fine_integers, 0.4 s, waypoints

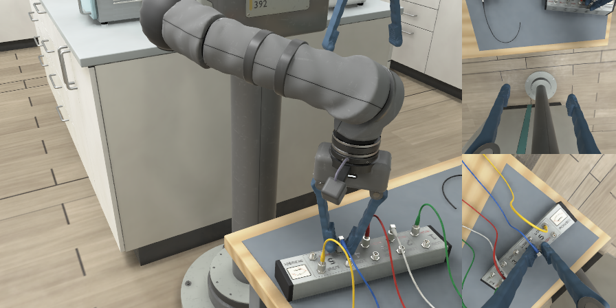R 681 -221 53, 0 0 -100, -69 -72 0, 10. L 416 2 262, 0 0 -100, -24 -97 0, 124. Camera 1103 -607 546, -77 37 -52, 43 90 -1
68077,-22068,5310,29147,-11677,56,1020,41603,219,26204,31172,-3777,-4,12400

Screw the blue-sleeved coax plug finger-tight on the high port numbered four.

68070,-22085,5321,27388,-15337,50,2034,41604,213,26205,31174,-3775,-4,12400
